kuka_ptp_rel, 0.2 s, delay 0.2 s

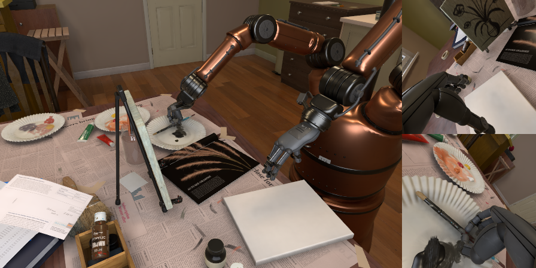R joints 0 61 -12 67 -60 51 112, 628 -321 770, 6 2 -100, 20 -98 -1, 2, tips 15 28 90, 16 46 92, 6 37 54, -8 35 48. L joints -18 30 -26 105 -3 9 -3, 564 202 903, 2 -6 -100, -100 -1 -2, 81, tips 13 10 103, 18 -89 104, 3 -89 105, -11 -90 102. Torso joints 14. Camera 977 580 1315, -39 -76 -52, -88 47 -1

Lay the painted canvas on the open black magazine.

R: PTP_REL {A1 -0.57, A2 -1.71, A3 0.11, A4 0.73, A5 0.49, A6 0.90, A7 -0.87}
R: GRIP(9.8)
R: SET_thumb({thumb_x 0.0, thumb_y 2.4, thumb_z -0.8})
R: SET_middle({middle_x 0.0, middle_y 0.0, middle_z 3.0})
R: SET_ring({ring_x 0.0, ring_y 0.0, ring_z 2.0})
L: PTP_REL {A1 7.94, A2 0.41, A3 8.96, A4 -1.15, A5 2.63, A6 -1.85, A7 -1.33}
